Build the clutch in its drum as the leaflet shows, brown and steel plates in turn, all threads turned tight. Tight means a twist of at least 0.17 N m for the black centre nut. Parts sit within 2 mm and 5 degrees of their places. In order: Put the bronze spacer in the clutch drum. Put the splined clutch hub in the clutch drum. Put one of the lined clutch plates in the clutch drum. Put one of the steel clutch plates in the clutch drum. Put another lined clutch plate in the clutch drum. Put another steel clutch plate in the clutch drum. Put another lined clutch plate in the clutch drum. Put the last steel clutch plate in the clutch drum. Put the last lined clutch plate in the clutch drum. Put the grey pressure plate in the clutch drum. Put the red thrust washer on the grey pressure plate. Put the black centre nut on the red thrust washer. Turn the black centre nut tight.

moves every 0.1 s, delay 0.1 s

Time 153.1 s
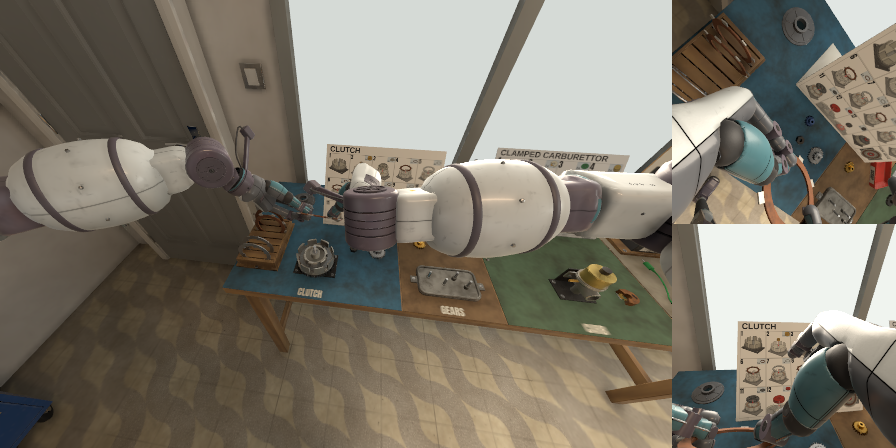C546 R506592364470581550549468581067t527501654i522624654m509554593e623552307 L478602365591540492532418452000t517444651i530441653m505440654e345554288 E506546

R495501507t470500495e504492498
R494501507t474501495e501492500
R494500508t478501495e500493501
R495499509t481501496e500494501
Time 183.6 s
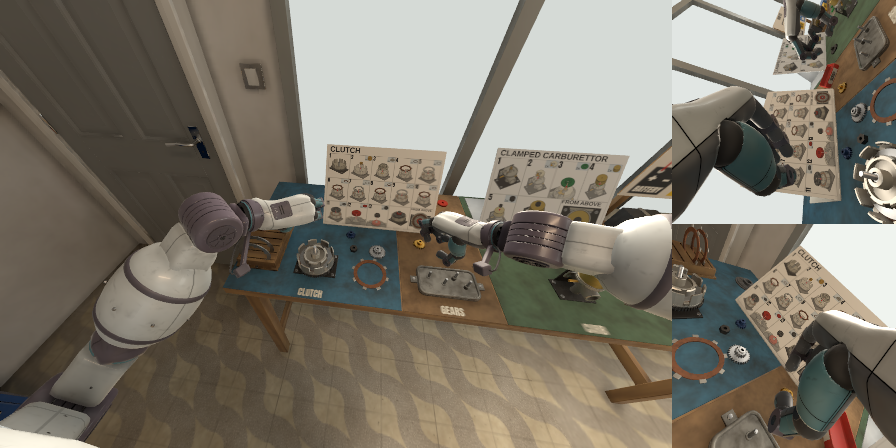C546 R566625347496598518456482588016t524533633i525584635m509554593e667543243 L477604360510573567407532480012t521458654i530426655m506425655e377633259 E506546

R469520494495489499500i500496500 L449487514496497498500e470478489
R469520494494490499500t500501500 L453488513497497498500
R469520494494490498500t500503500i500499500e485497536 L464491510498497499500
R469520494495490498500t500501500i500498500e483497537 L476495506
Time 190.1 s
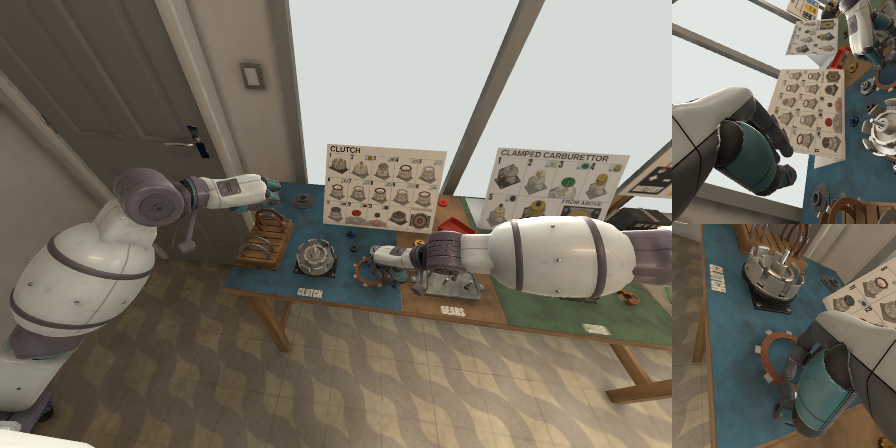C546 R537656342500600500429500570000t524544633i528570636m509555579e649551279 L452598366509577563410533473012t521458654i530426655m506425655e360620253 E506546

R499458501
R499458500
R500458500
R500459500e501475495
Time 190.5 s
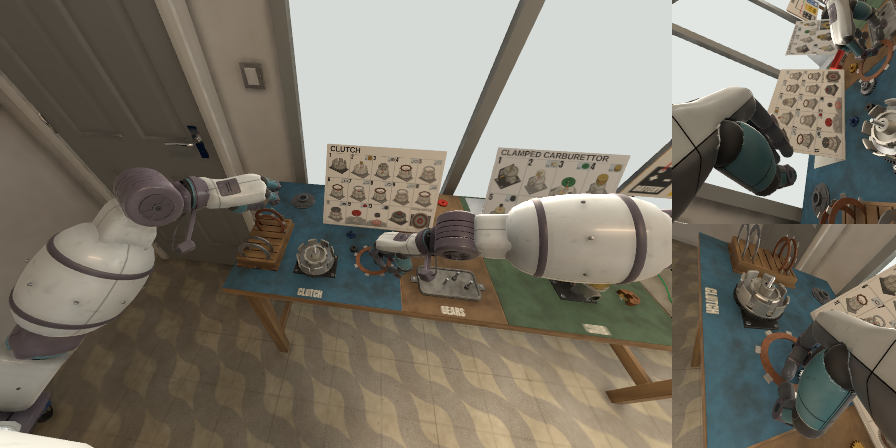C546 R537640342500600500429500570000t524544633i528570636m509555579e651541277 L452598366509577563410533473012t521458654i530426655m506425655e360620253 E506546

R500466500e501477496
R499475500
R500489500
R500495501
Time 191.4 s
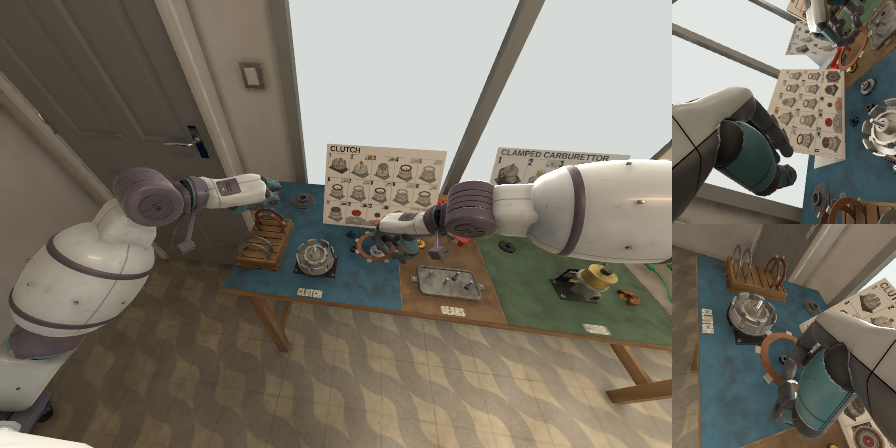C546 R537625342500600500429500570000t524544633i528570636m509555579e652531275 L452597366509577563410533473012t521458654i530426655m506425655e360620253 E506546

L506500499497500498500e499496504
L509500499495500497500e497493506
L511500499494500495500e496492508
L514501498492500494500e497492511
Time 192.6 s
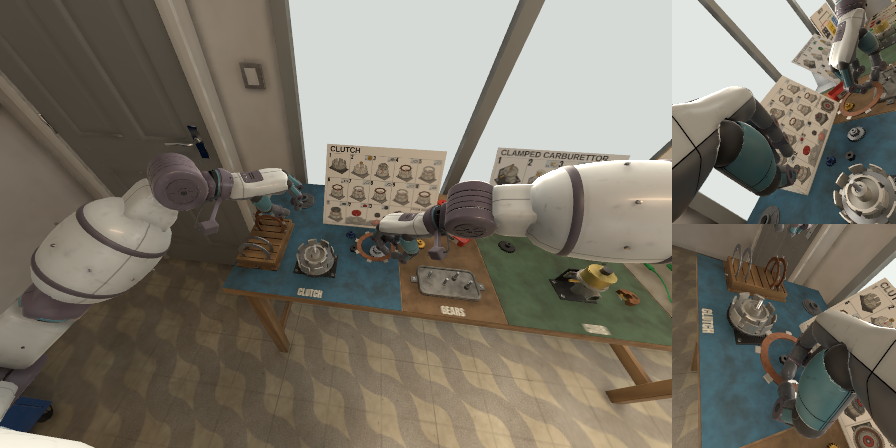C546 R537625342500600500429500570000t524544633i528570636m509555579e652531275 L470599362527591531420539454012t521458654i530426655m506425655e356607267 E506546

L515502494478493492500e492475517
L513503494477492492500e491474515
L509503495477490493500e491472514
L506504496476488494500e491472512
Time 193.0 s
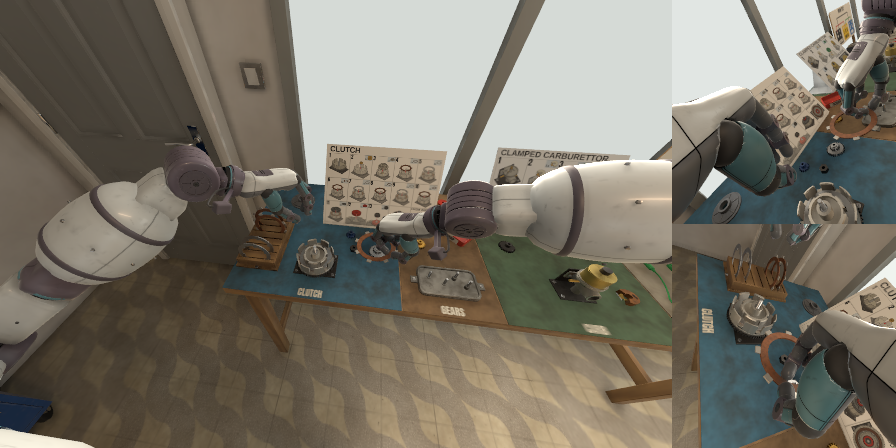C546 R537625342500600500429500570000t524544633i528570636m509555579e652531275 L476600358535593506430530436012t521458654i530426655m506425655e353597275 E506546

L504503497476487494500e491471510
Rt501504498 L501503498476486494500e490469508
L498504500476484495500e490470507
L494504502475482496500e490471505
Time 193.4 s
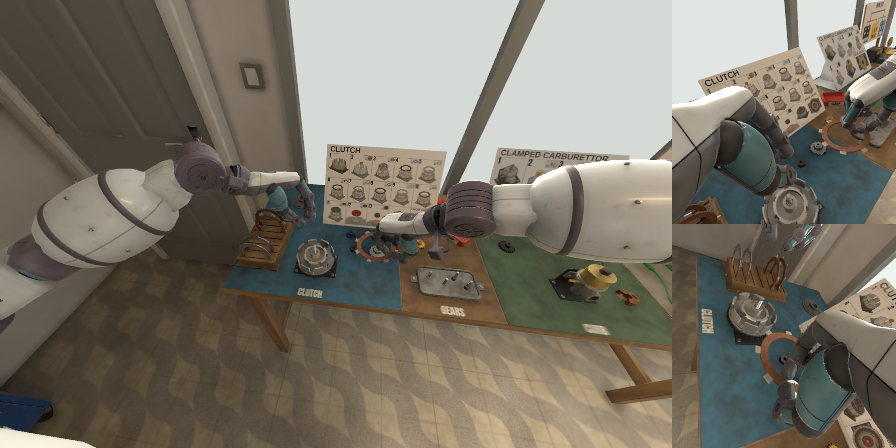C546 R537625342500600500429500570000t524544633i528570636m509555579e652531275 L479601356544588482446510417012t521458654i530426655m506425655e350585280 E506546

L491504504476481496500e491471503
L489504505477480496500e491471501
L487504506477480497500e490472499
L484504507478479497500e492474498
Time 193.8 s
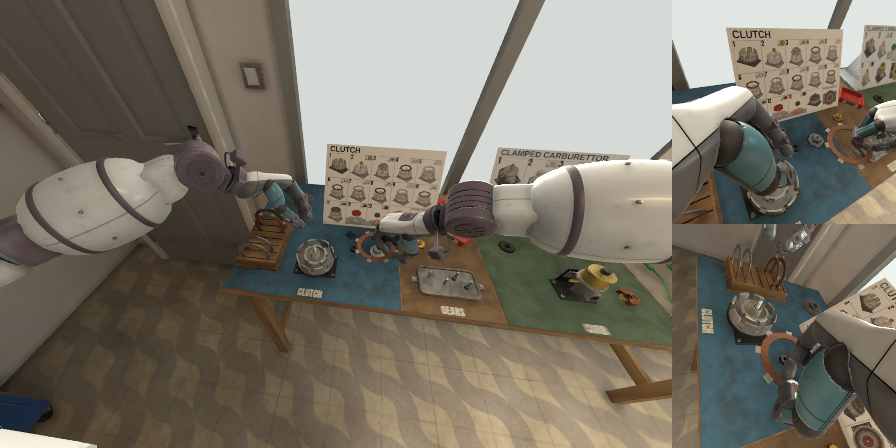C546 R537625342500600500429500570000t524544633i528570636m509555579e652531275 L476603356557575467470482407012t521458654i530426655m506425655e346573281 E506546

L482504509479479497500e492476496
L481505508480479497500e492478495
L480503509482479498500e492479494
L479504509483479498500e493481493
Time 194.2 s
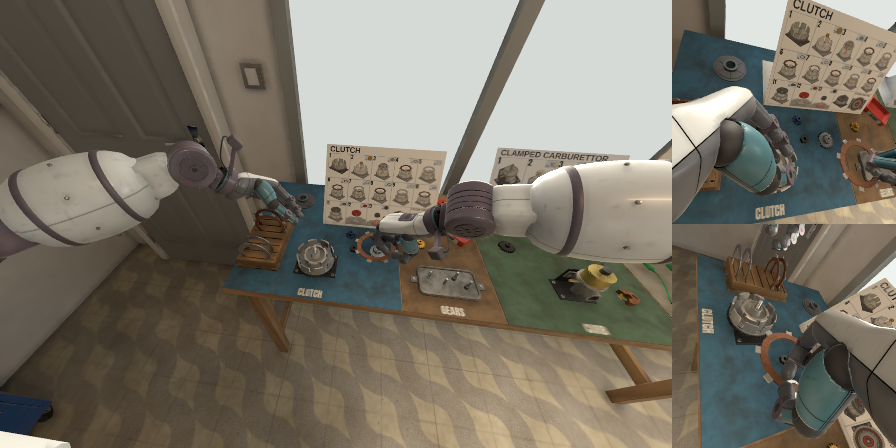C546 R537625342500600500429500570000t524544633i528570636m509555579e652531275 L470604360571561465496454411012t521458654i530426655m506425655e342563280 E506546

L480503509484480498500e493481493
L480504508485481498500e494484493
L480504507487483498500e495488493
L481503507488484498500e495488493
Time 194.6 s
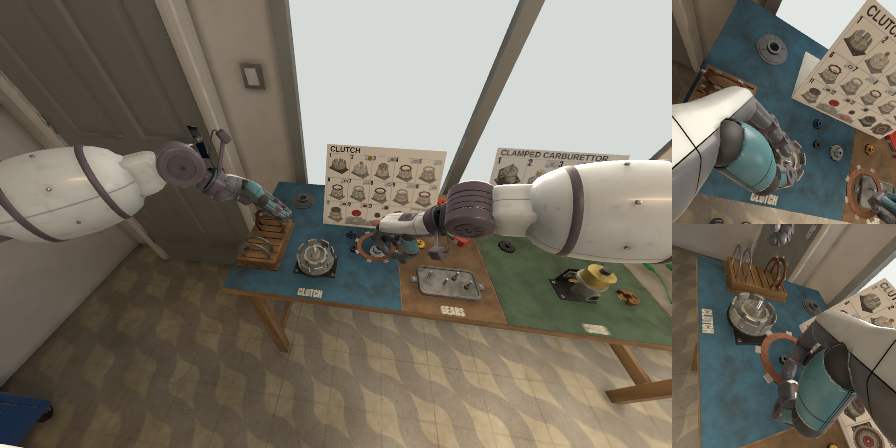C546 R537625342500600500429500570000t524544633i528570636m509555579e652532275 L462605364583550474517434427012t521458654i530426655m506425655e339556277 E506546

L483503506489486498500e495490493
L486501505491488498500e497492495
L487502504493490499500e497494495
L490502503495492499500e497495495
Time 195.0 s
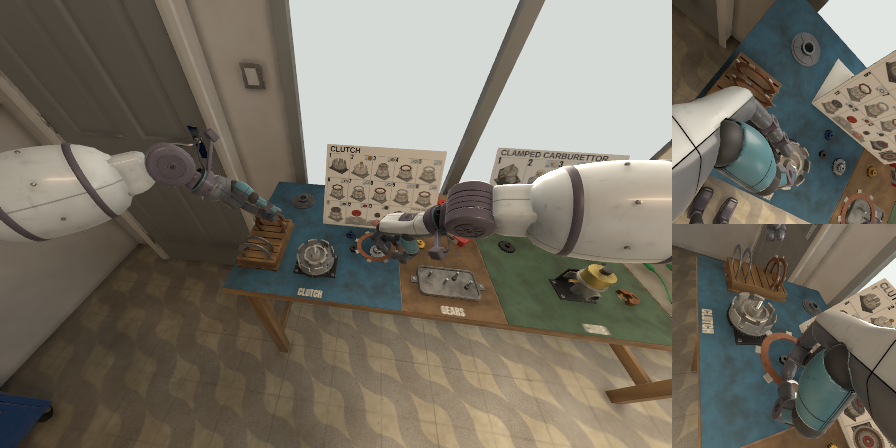C546 R537625342500600500429500570000t524544633i528570636m509555579e652531275 L455606367589544485528423443012t521458654i530426655m506425655e337552274 E506546

L493502502496494499500
Ri501494496 L495501502497496500500
hold
hold
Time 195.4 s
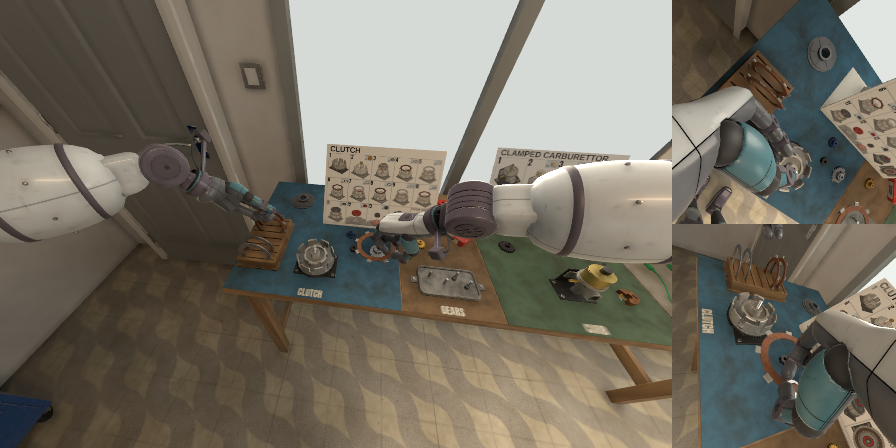C546 R537625342500600500429500570000t524544633i528570636m509555579e652531275 L451606368590542491532419451012t521458654i530426655m506425655e337550272 E506546

L501500500500500500500
hold
hold
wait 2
R495501501501503501500
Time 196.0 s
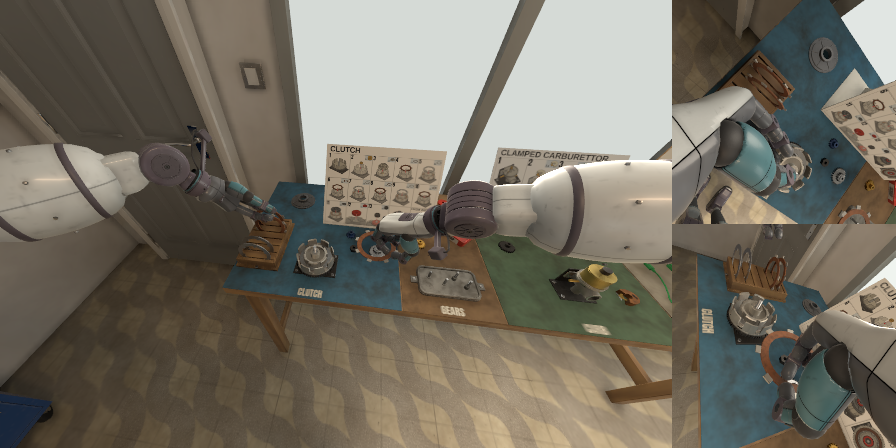C546 R537625342500600500429500570000t524544633i528569635m509555579e652531275 L451606368590542491533419452012t521458654i530426655m506425655e337550272 E506546

R487501503503508504500
R478502504504512506500
R472502505506515508500
R469502505507516509500
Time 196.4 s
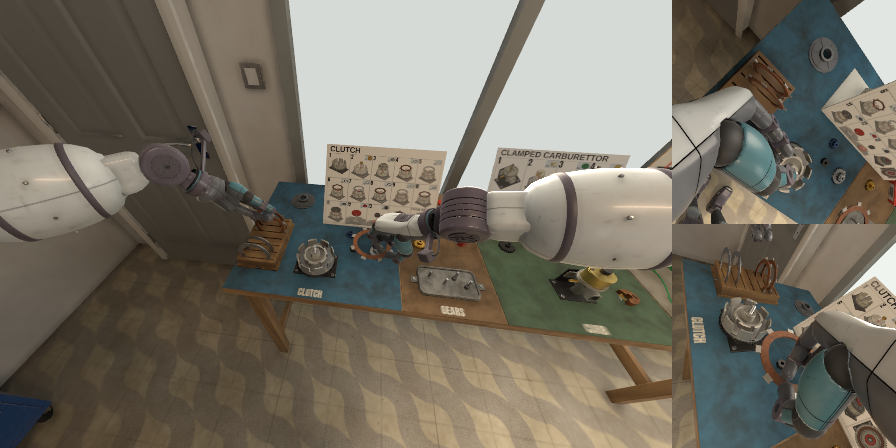C546 R532625343496600503436495577000t524544633i528569635m509555579e651537277 L451606368590542491533419451012t521458654i530426655m506425655e337550272 E506546

R468502505508517510500
R468502505508517510500e485540516
R468503505508517510500e481540518
R467502506508517509500e477542520
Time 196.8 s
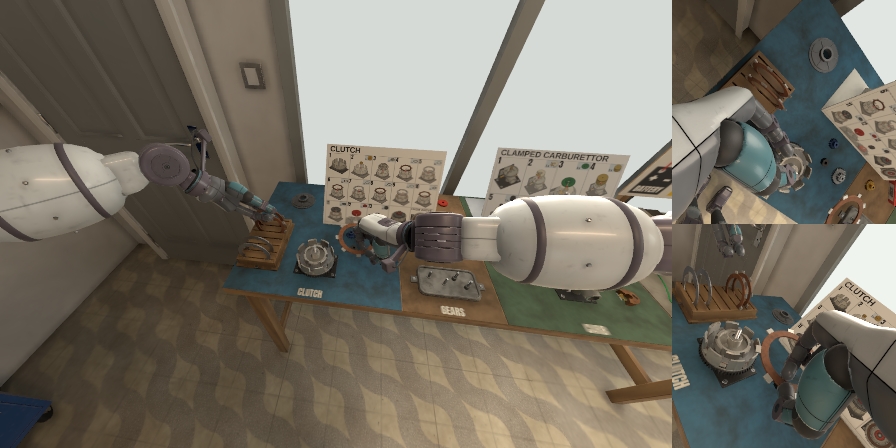C546 R519626346485598514457481588000t524544633i528569635m509555579e647552282 L451606368590542491533419451012t521458654i530426655m506425655e337550272 E506546

R467502506508517509500e472544521
R467503505508517510500e468544522
R467503505508517510500e464544522
R467503505508517509500e459545521
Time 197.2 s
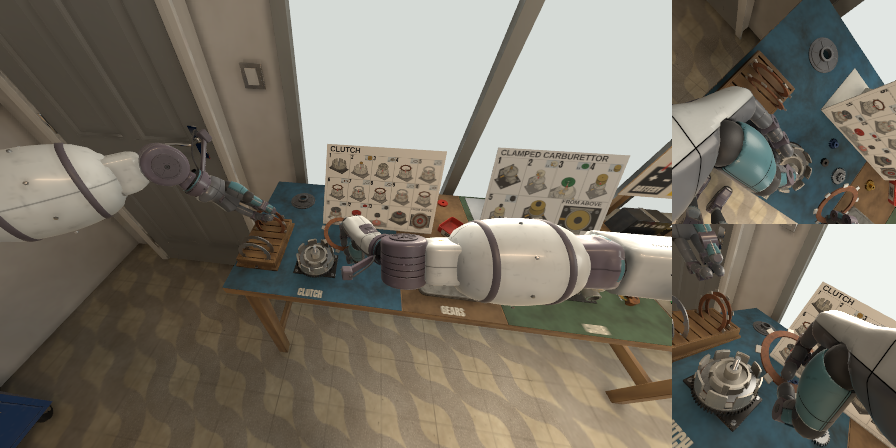C546 R505626349477593528483468593000t524544633i528569635m509555579e636569291 L451606368590542491533419452012t521458654i530426655m506425655e337550272 E506546

R466502505508518509500e454544520
R467505505508517509500e451543518
R467508504508517509500e450542516
R476514503506513506500
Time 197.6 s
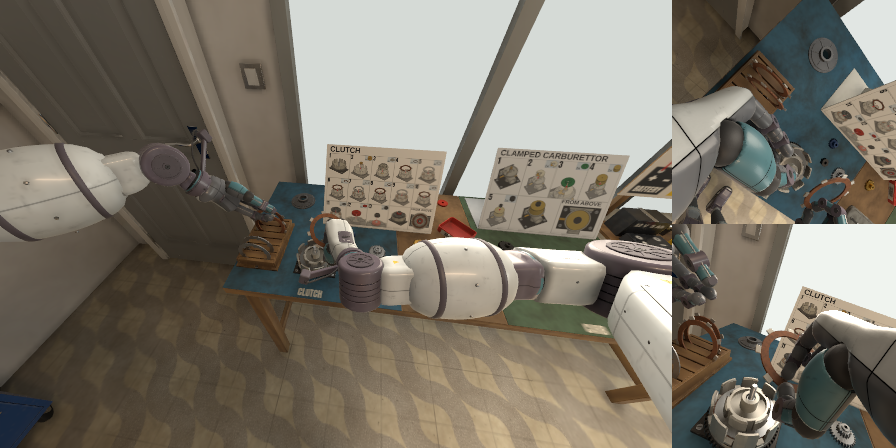C546 R492627352474586543510458590000t524543633i528569635m509555579e619586299 L451606368590542491533419451012t521458654i530426655m506425655e337550272 E506546

R487518502
R497517501
R501509500
hold
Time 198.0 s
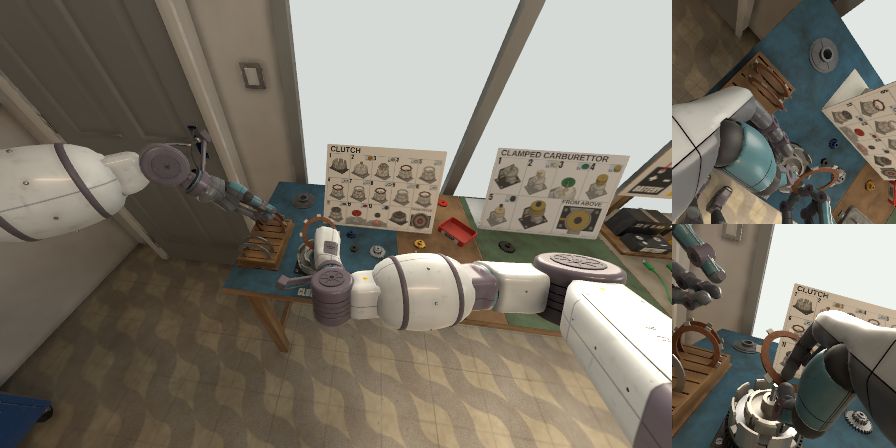C546 R486633353474583550523455586000t524543633i528569635m509555579e609596300 L452606368590542491533419452012t521458654i530426655m506425655e337550272 E506546

hold
L500502499t500499500i500501500m500501500
L507511499
L517521498
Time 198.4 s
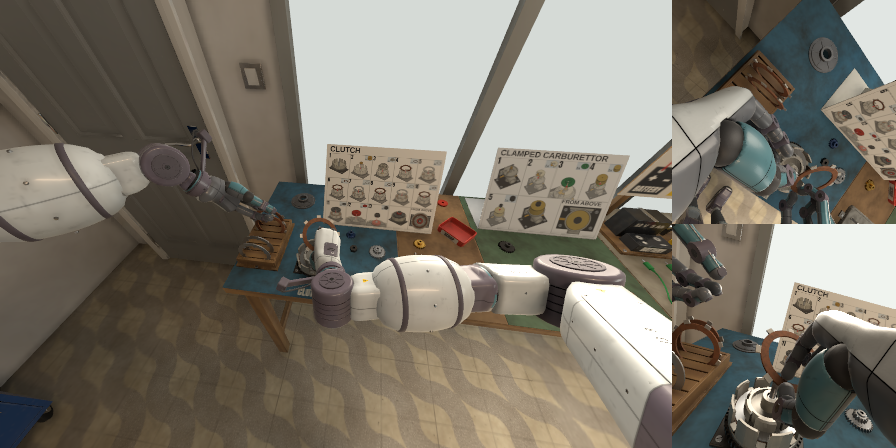C546 R486634353474583550522454586000t524543633i528569635m509555579e609597300 L452606368590542491533419451012t521458654i530426655m506426655e337550272 E506546

L527527497
L531527496
L528519497
L519511498
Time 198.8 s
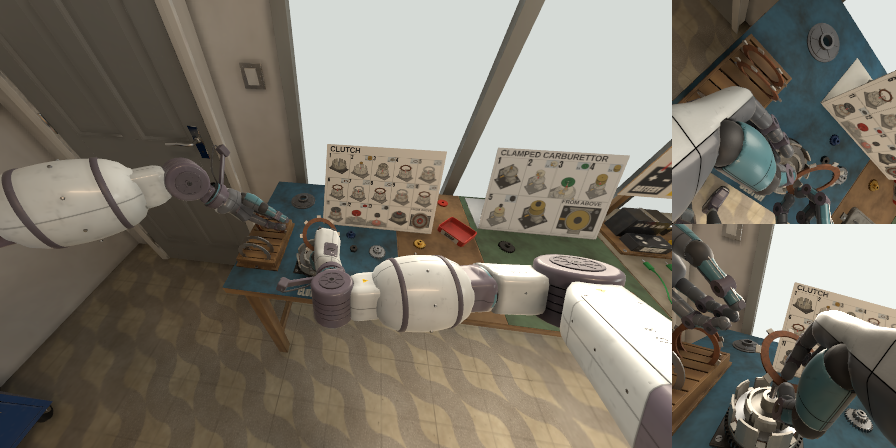C546 R486634353474583550522454586000t524543633i528569635m509555579e609597300 L461616367590542491532419452010t521457654i530427655m506426654e340555278 E506546

L509504499e503499506
hold
hold
hold
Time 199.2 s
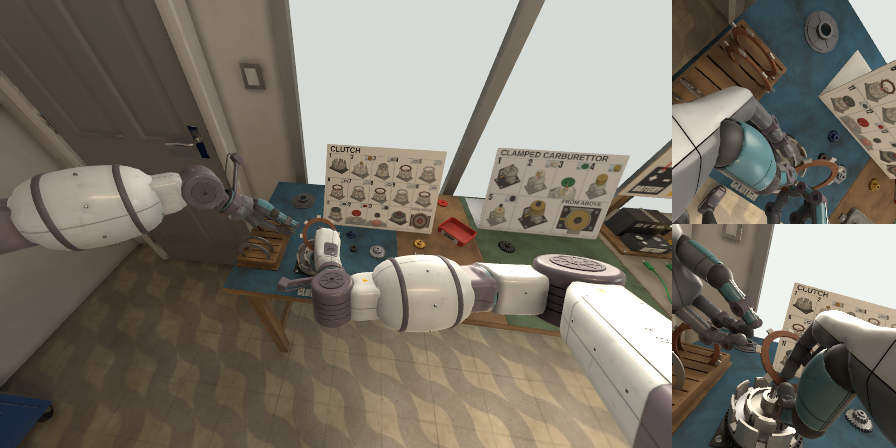C546 R486634353474583550522454586000t524543633i528569635m509555579e609597300 L466619366590542491532419451010t521457654i530427655m506426654e342556282 E506546

L505502500501500499500
R500500500 L509504501502501499500
L510505500501502499500
L507504501501501499500
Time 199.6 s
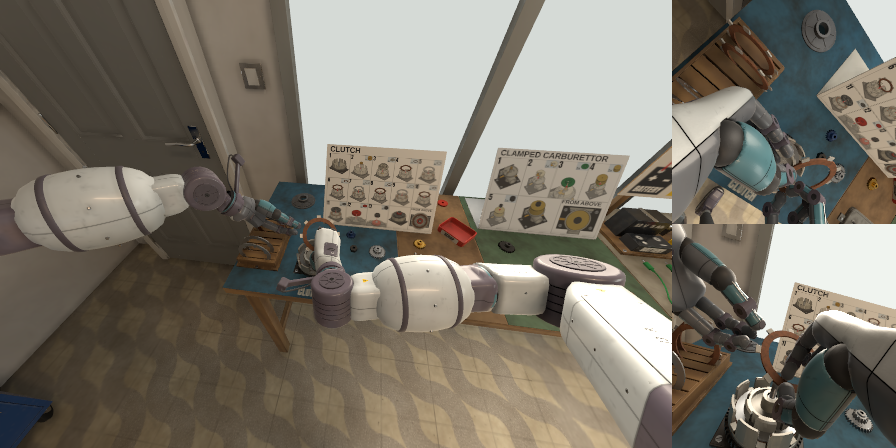C546 R486634353474583550522454586000t524543633i528569635m509555579e609597300 L468620366591541491532419450010t521457654i530427655m506426654e343557283 E506546

L504502501
hold
hold
hold
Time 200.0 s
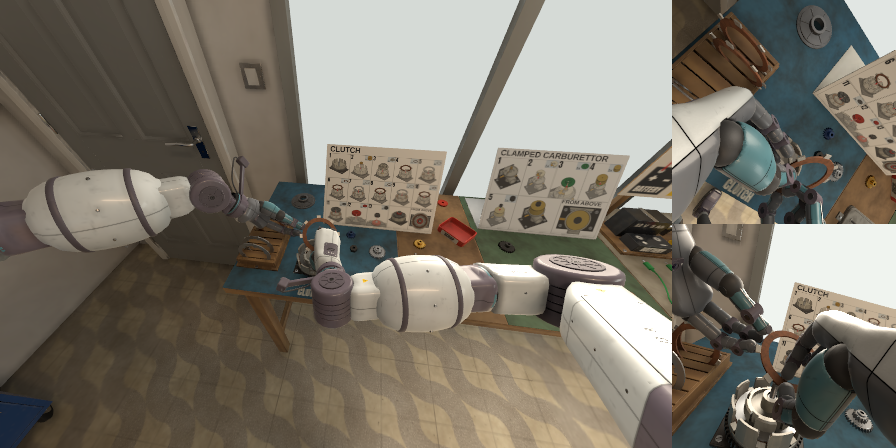C546 R486634353474583550522454586000t524543633i528569635m509555579e609597300 L470621367591540491530419449010t521457654i530427655m506426654e344558284 E506546

hold
L502501499
L504502499
L506503499
L506502500
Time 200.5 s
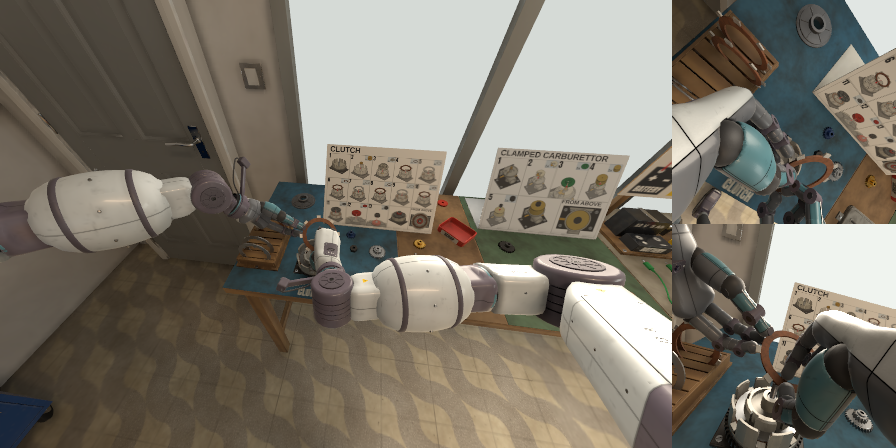C546 R486634353474583550522454586000t524543633i528569635m509555579e609597300 L471622367591540491530419449010t521457654i530427655m506426654e344558284 E506546

L506502499
L505502499
L505503499
Rt502505498i501495497 L505503500
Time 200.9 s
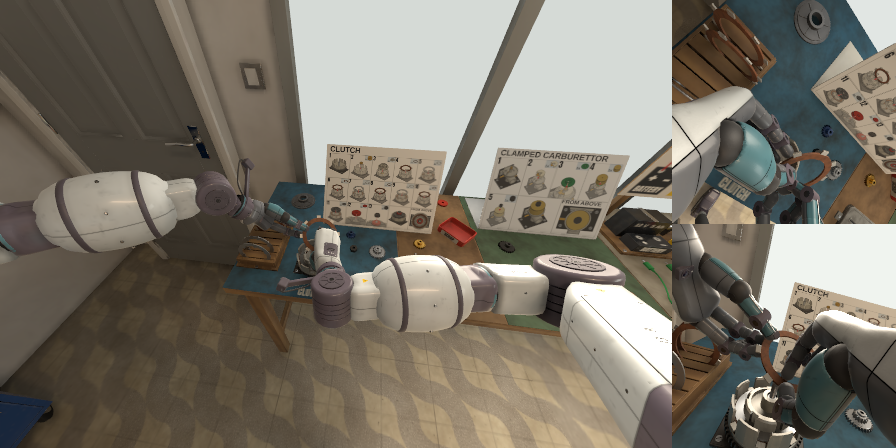C546 R486634353474583550522454586000t524543633i528569635m509555579e609597300 L473622366591540491530419449010t521457654i530427655m506426654e345559285 E506546

hold
hold
hold
Lt500497500i500503500m500502500
Lt500494500i500506500m500505500
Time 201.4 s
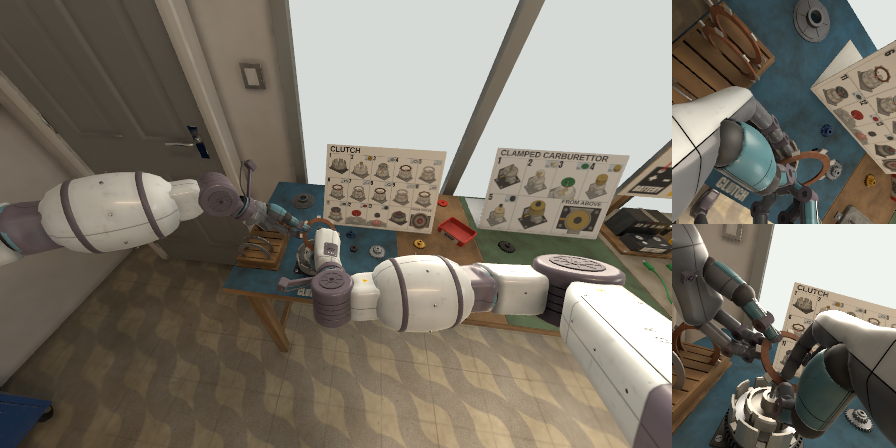C546 R485634353474583550522454586000t525543633i528569635m509555579e609597300 L474623366591540491530419449010t521457654i530427655m506426654e345559286 E506546

Lt500494500i500506500m500505500
Lt500494500i500506500m500505500
Lt500499500i500502500m500505500
Rt501504498i500496498 Lt501488495i500509496m500503498
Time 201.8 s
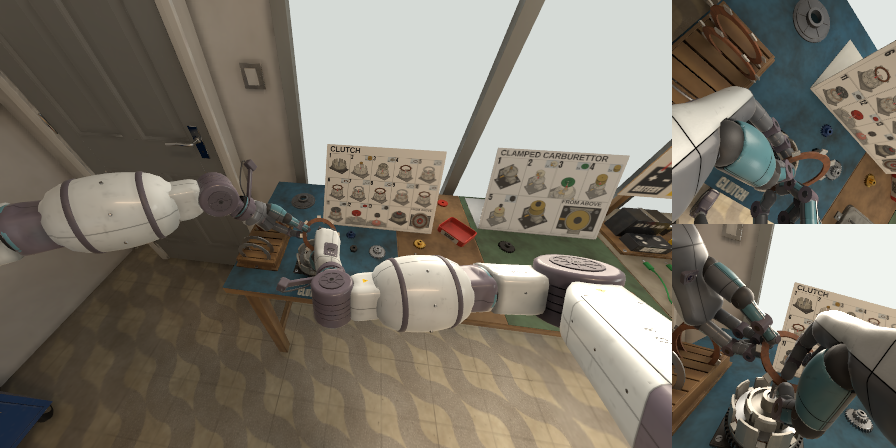C546 R486634353474583550522454586000t525543633i528569635m509555579e609597300 L474623366591540491530419449001t521453654i530432656m506431655e345559286 E506546

Rt500502499i500498499m500500501 L501500499t503475490i499516493m500506496
Rm500500502 Lt504466484i499521490m501508494
R500500500t500503499m500500503 Lt504468485m501509495
Rt500502499 Lm501510495
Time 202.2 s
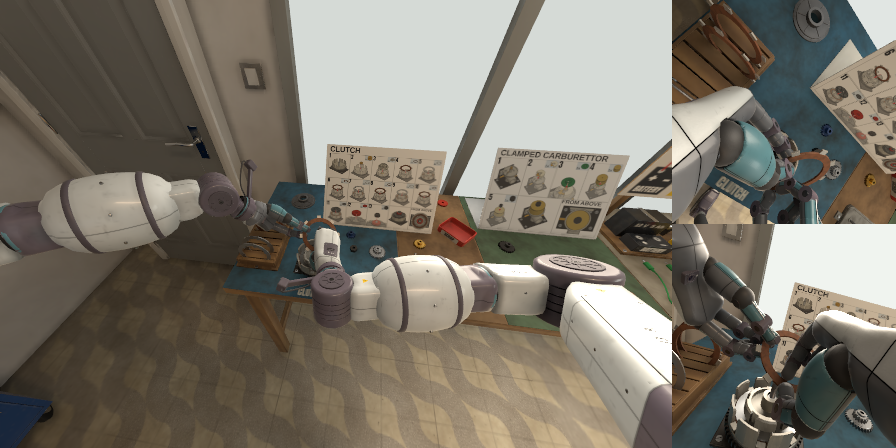C546 R485634353474583550522454586000t525543633i527569635m509555580e609597300 L475623366591540491530419449000t521451653i529433655m506432654e345559286 E506546

Rt500501500i500499500m500500499 Lt504469486
Rt500499500i500501500m500500498 Li500522490
hold
Rt500498500i500502500
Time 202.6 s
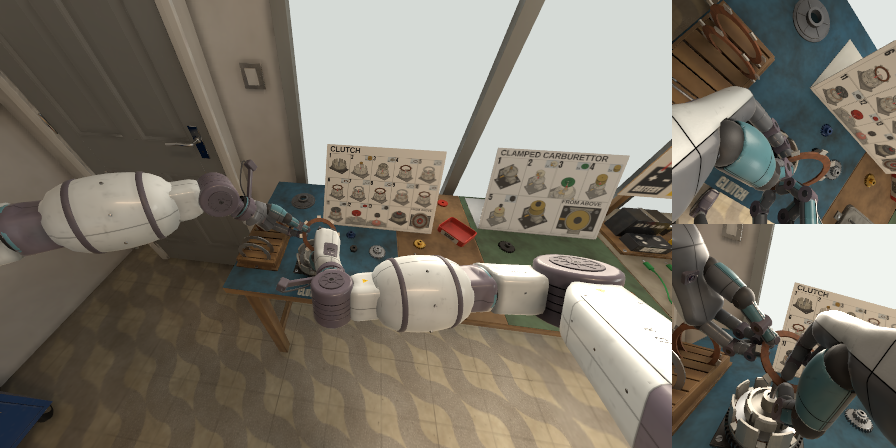C546 R485634353474583550522454586000t525543634i527569635m509555580e609597300 L475623366591540491530419449000t521450653i531434655m507432654e345560286 E506546

Rt500497500i499505500m500499503 Li492517492m500512494
Rt500494500i499508500m500500507
Rt500492500i499510500m500499509 Lt507469486i493517492m500514493
Rt499495500m500500507
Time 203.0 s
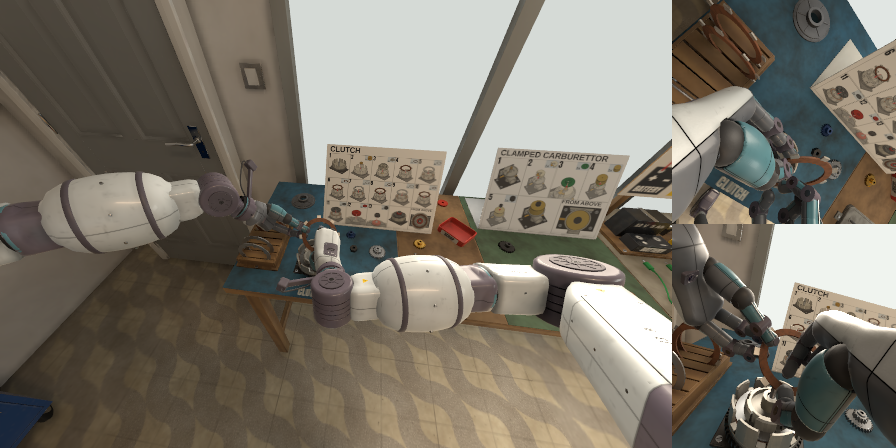C546 R485634353474583550522454586004t525539634i527575635m509555583e609597300 L475623366591540491530419449000t518450652i532435654m506430655e345559286 E506546

Rm500500506
R500499499
R503492495 Lt509468486i493518491
R505483490e505493501
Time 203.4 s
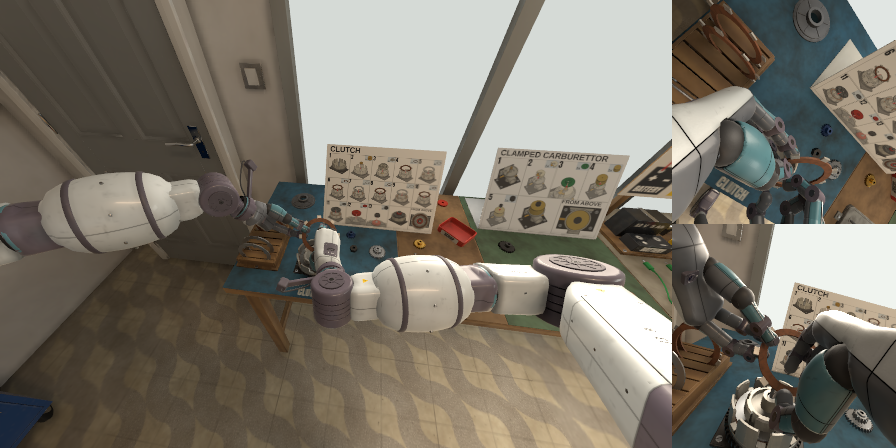C546 R485634353474583550522454586013t524535634i526581635m509554592e609597300 L475623366591540491530419449000t519450653i536437654m506430655e345559286 E506546

R507476485e507490502
R508474484e507490502 Lt510468486i490518491
R507479488e505493501
R504486493e503495501 Lt511468486i491519490
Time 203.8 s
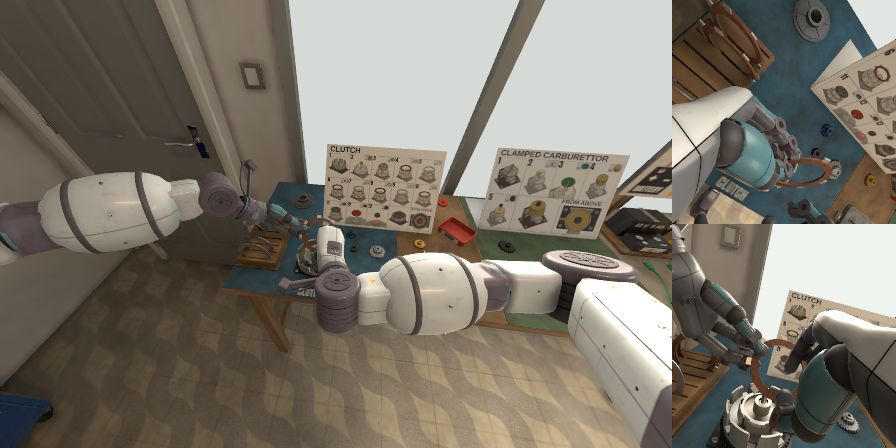C546 R488625348474582550522454586013t524535634i526582635m509555592e612593300 L475623366591540491530419449000t519451653i538438654m506430655e345559286 E506546

R501494496e501498500
Re500499500
Lt513468485i498519491
hold
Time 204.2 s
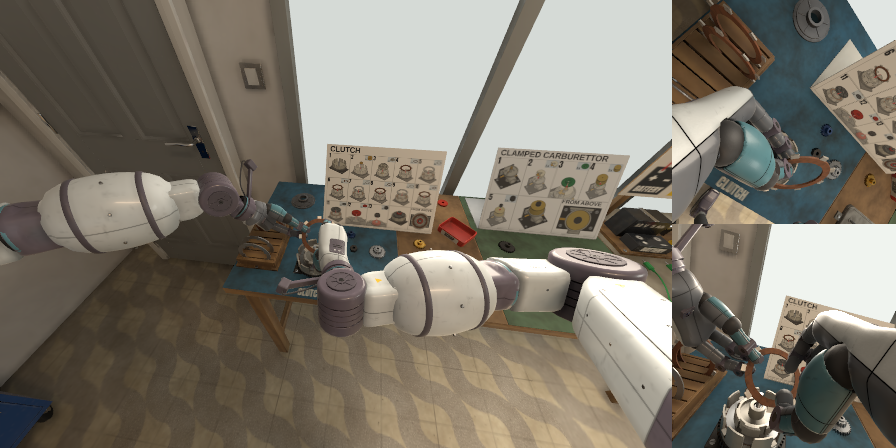C546 R489621346474582550522454586013t524535634i526582635m509555592e613592300 L475623366591540491530419449000t519451653i530435654m506431654e345559286 E506546

R501500501t500498500i499502500 L500498500
R503495508498500500500t500495500i499505500 L500490499497497499500
R504491516497499500500t500491501i498508500 L500482498495493499500
R505487522495499500500t500490502i498510502e509481504 L501487497492490499500
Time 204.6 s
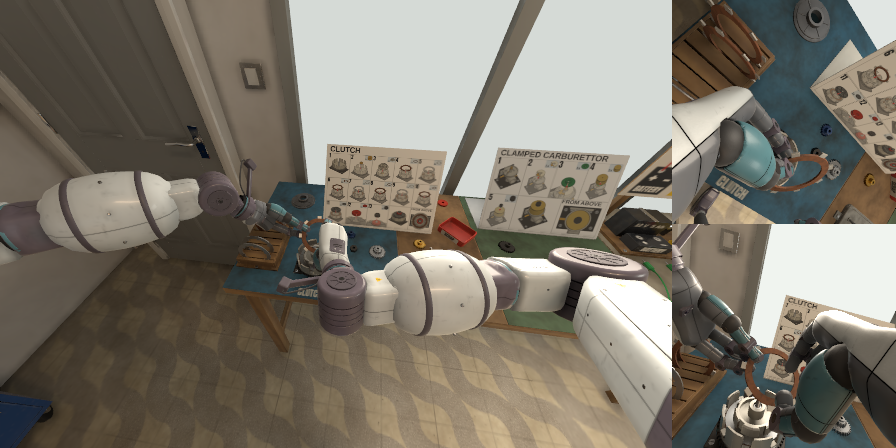C546 R490621347474583550522455587016t524532633i526584635m509555592e613592300 L475622366591540491531419451000t521450653i529434654m506432654e345559286 E506546

R506487523495499500500t497490508i498509507e509480505 L501499497491489499500
R505487520496499501500t496490513i497509512e508483503 L501511498493492499500
R504493513497499500500t498491514i497511516 L500518499496496499500
Rt500490511i499507511 L500512500
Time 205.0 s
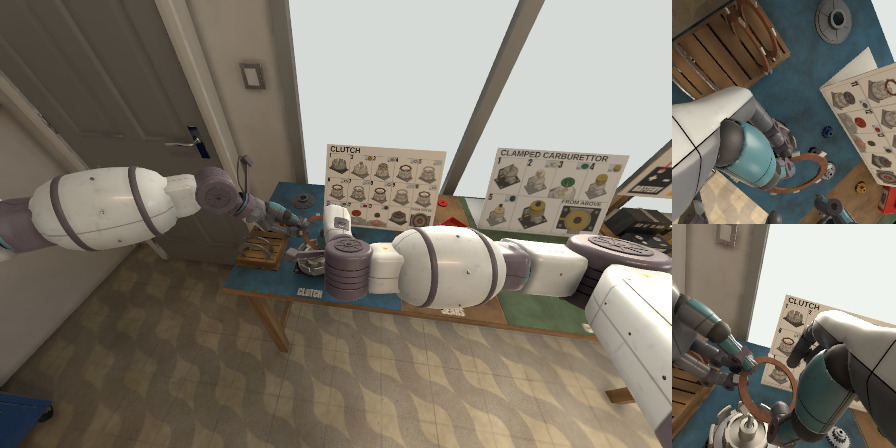C546 R492616355474586544521461590035t521520642i523597643m509555592e616585302 L475620365593538500535413464000t522450653i529433655m506433654e345559286 E506546

R501499501t503490506i500509505 L500506500
Rt502490502i500510501 Lt508468486m500510495
R500499500t500489501i500512501
Rt499488500i500512500
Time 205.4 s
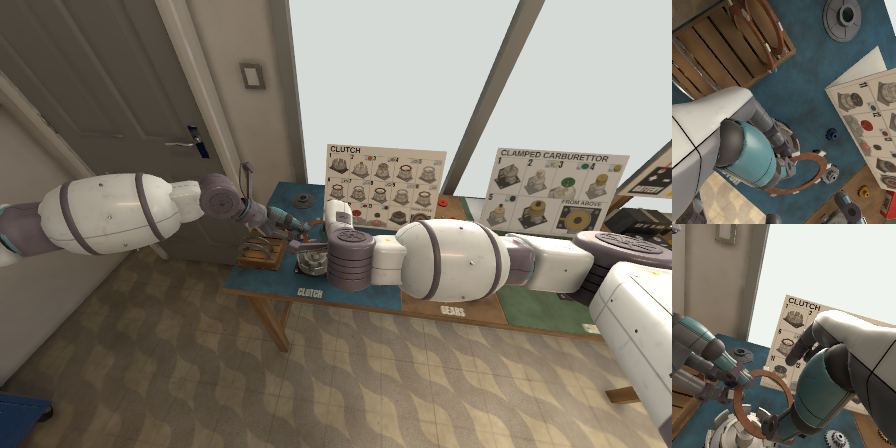C546 R492615357474586543521462590055t523507653i521610654m509555592e617583302 L475623365593537500535413466000t523450653i529433655m506433653e346560286 E506546

Rt499488500i501506501
Rt499490499i500508499
hold
Rt500498500
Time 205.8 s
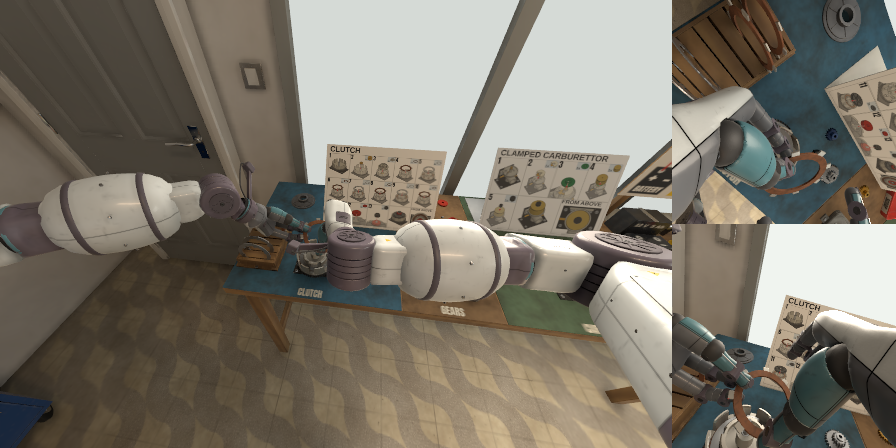C546 R492615357474586543521462590077t521491653i522623655m509555592e617583302 L475623365593537500535413466000t523450653i529433655m505433653e346560286 E506546

hold
R500501500499500501500
R499505503496499501500
R498511507492498501500
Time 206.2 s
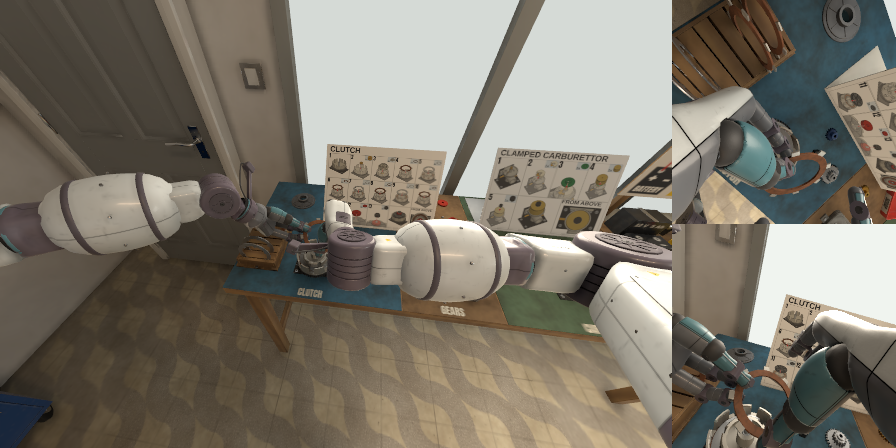C546 R492616357473587542521463590080t521489653i521626654m509555592e617583302 L475623365593537500535413466000t523450653i529433655m505433653e346560286 E506546

R497516510488498502500 Lt507468485
R496519511486498503500e500499501 L500500500
R495519509489498503500e499500502
R495518507493499502500e497503501 Le500497501
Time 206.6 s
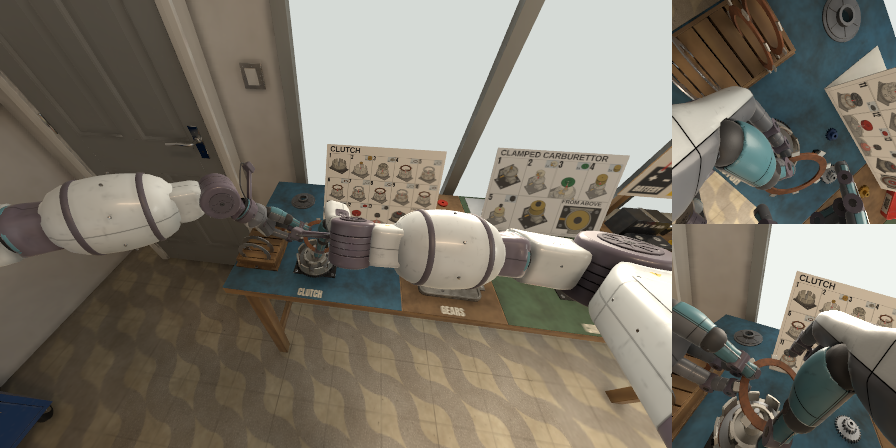C546 R491623360470592526519479596080t521489653i521626654m509555592e617583302 L475623365593537500535413466000t522450653i529433655m505433653e345560286 E506546

R496516505
R496513503499500500500
R497509501
Lt506469486i500522490
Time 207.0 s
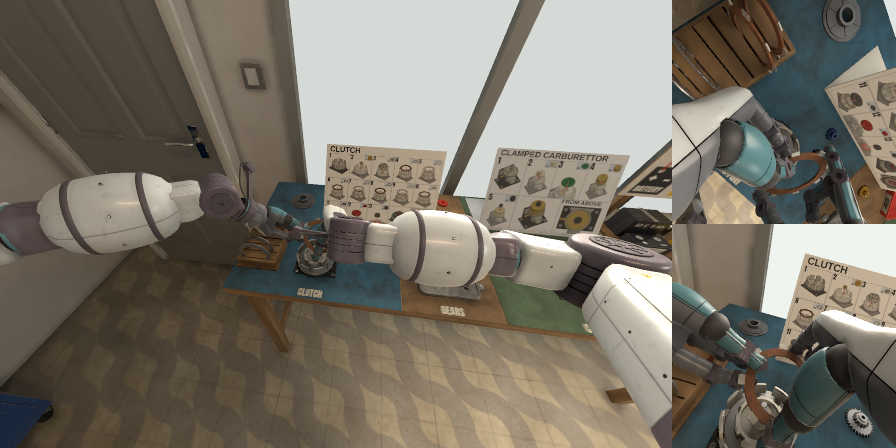C546 R489629362469592522519484597080t521489653i521626654m509555592e615585302 L475623365593537500535413466000t522450653i529433655m505433653e345559287 E506546

hold
R500500500
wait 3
R500500500501500501500
Rt500503500i500495501
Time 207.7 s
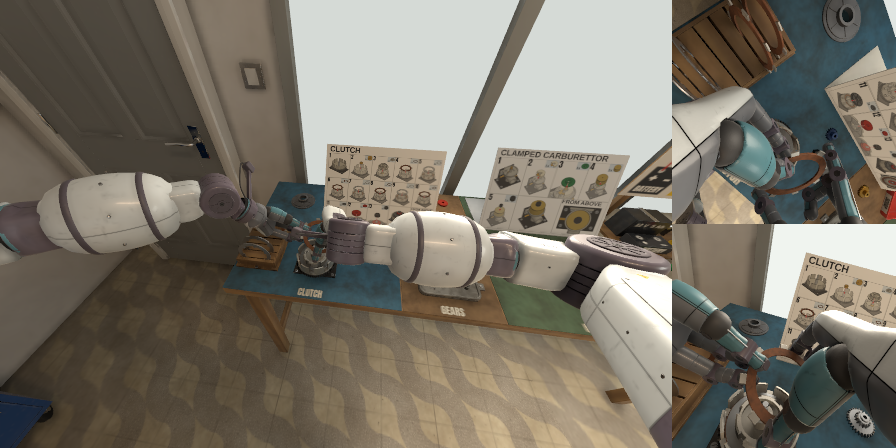C546 R488629362469592522519483597080t521489653i521626654m509555592e615586302 L475623365593537500535413466000t522450653i528433655m505433653e345559287 E506546

Rt500506501i500492501
Rt500506500
Rt500501500i500499500
Rt500506501i500496501m500500499
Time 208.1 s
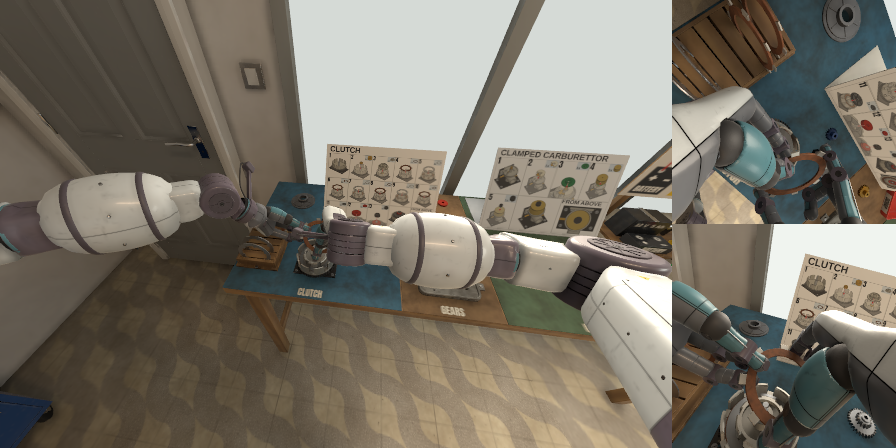C546 R488629362468592523519483597073t521493653i521620654m509555592e615586302 L475623365593537500535413466000t522450653i528433655m505433653e345559287 E506546

Rt500511502i500489502m500499496 Lt505469486m502509496
Rt501515503i501485503
Rm500500496
Rt501516502i501486502m500500496
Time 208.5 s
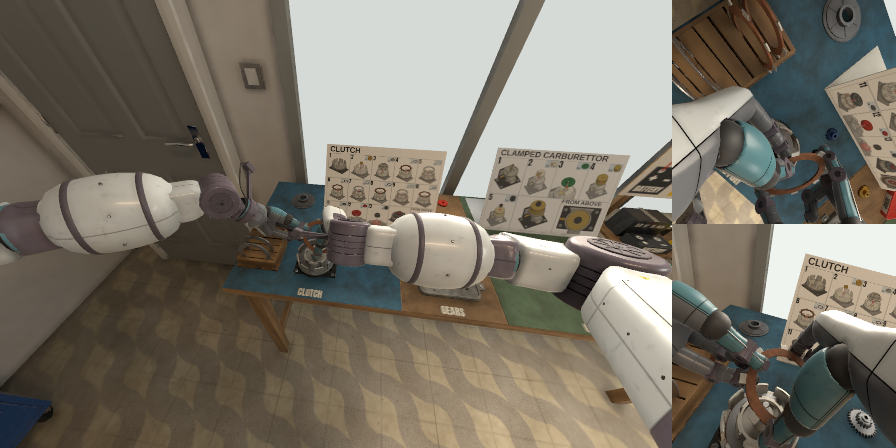C546 R488629362468592523519483597070t521495653i521618655m509554589e615586302 L475623365593537500535413466000t522450653i528433655m506433654e345559287 E506546

Rm500500496
Rm500500496
Lt504475490i501518493m500507497
Rm500500496 Lt501490497i501507498m500503499
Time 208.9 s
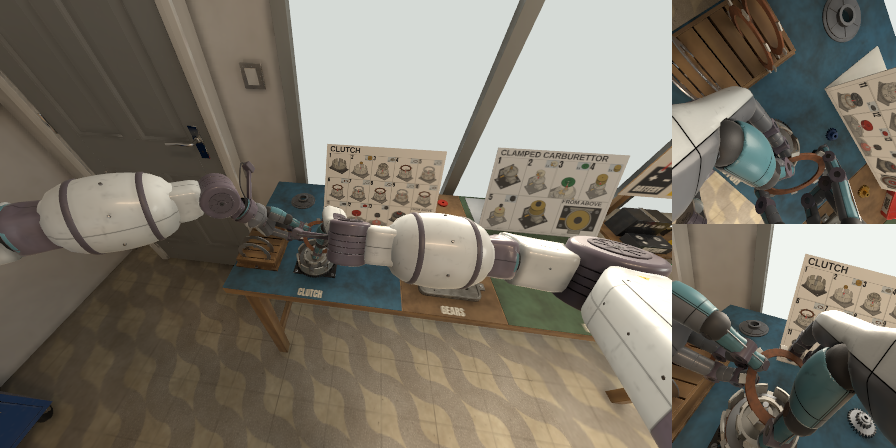C546 R488629362468592523519483597070t521495654i522618655m509554584e615586302 L475623365593537500535413466000t522450653i528433655m507433654e345559287 E506546

Lt500501500i499500500m500500499
Li499500500m500499500
Rm500501498 Li499499500
Lt500500499i500499499m500499500
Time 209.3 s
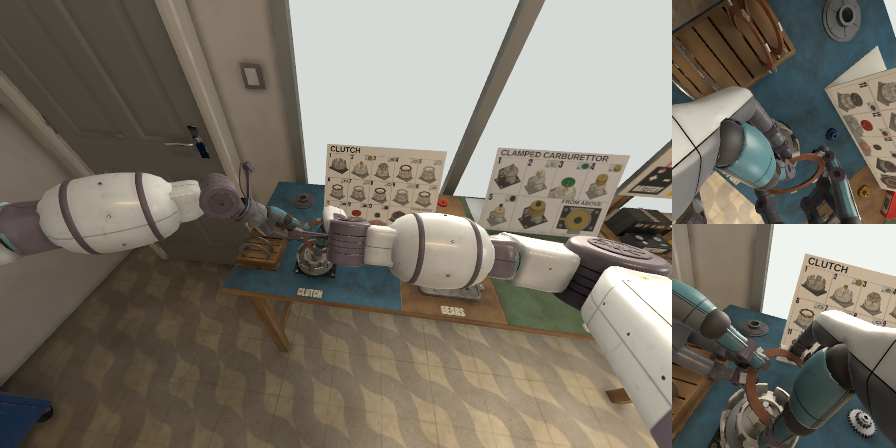C546 R488629362468592523519483597070t521495654i522618655m509554581e615586302 L475623365593537500535413466001t521453653i528432655m507432654e345559287 E506546

Lt500502500i500498499m500497500
Lt500506500i500493499m500493500
Lt500508500i501492500m500492501
Lt500506500i502495500m499495500
